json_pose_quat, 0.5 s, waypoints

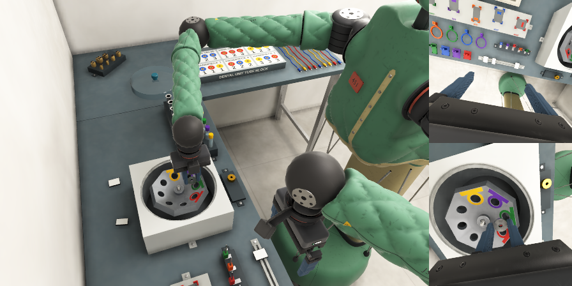R 721 13 144, -1 0 -100, -100 -1 1, 29. L 609 377 350, 0 0 -100, 0 -100 0, 110. Base. Camera 853 607 947, -23 -65 -73, -95 31 2
{"right": {"position": [0.721, 0.013, 0.144], "rotation": [0.002, 0.709, -0.705, -0.003], "gripper": 0.029}, "left": {"position": [0.609, 0.377, 0.350], "rotation": [0.001, 1.000, 0.000, -0.001], "gripper": 0.110}, "base": [0.000, 0.000, 0.000]}

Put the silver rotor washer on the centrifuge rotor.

{"right": {"position": [0.766, 0.011, 0.139], "rotation": [-0.003, 0.706, -0.708, 0.000], "gripper": 0.001}, "left": {"rotation": [0.000, 1.000, 0.000, -0.001]}}
